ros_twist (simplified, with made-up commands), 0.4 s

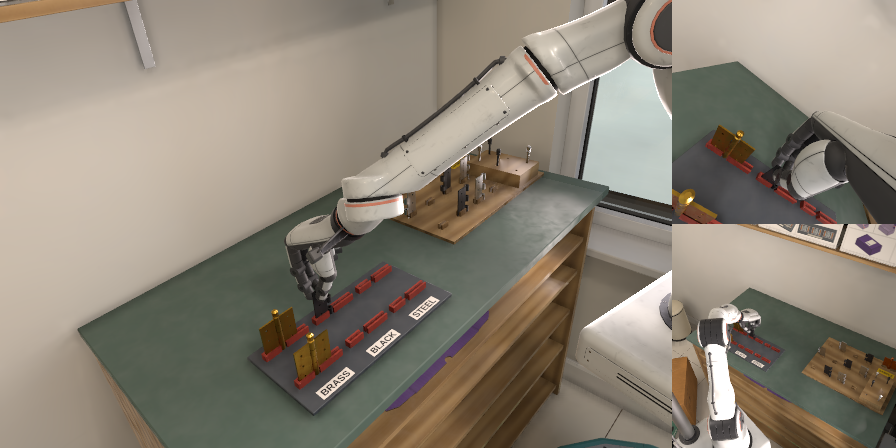R 531 491 87, 8 0 -100, 97 24 8, 0, tips 21 55 176, 33 74 178, 8 74 177, -15 61 79, -31 59 72. Base. Camera -154 782 671, 76 -39 -51, -51 -85 -11

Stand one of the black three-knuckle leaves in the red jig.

twist: {linear: {x: -0.001, y: -0.001, z: -0.004}, angular: {x: 0.00, y: 0.00, z: 0.00}}
gripper: {position: 0.000}
thumb: {thumb_x: 0.000, thumb_y: 0.000, thumb_z: 0.000}
index: {index_x: 0.000, index_y: 0.000, index_z: 0.000}
middle: {middle_x: 0.000, middle_y: 0.000, middle_z: 0.000}
ring: {ring_x: 0.000, ring_y: 0.000, ring_z: 0.000}
little: {little_x: 0.000, little_y: 0.000, little_z: 0.000}
cmd_vel: {linear: {x: 0.000, y: 0.000}, angular: {z: 0.000}}
